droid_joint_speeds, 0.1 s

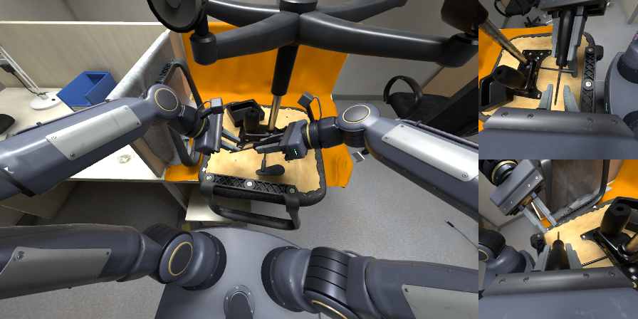R joints -68 -3 -47 116 34 50 -69, 351 -12 217, 14 80 -58, 95 -28 -15, 29. L joints -10 -10 8 117 20 52 96, 350 70 211, 28 -63 -72, -96 -10 -27, 20. Torso joints 317. Base. Head 9 54. Camera 43 11 571, 57 9 -81, 15 -99 0

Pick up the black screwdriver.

[-0.02, -0.14, 0.44, -0.25, -1.03, 0.48, 1.39, 1.00, 0.23, -0.57, 0.26, 0.97, 0.15, -0.85, 1.18, 1.00, 0.000, 0.000, 0.000, 0.00, 0.00, 0.00]
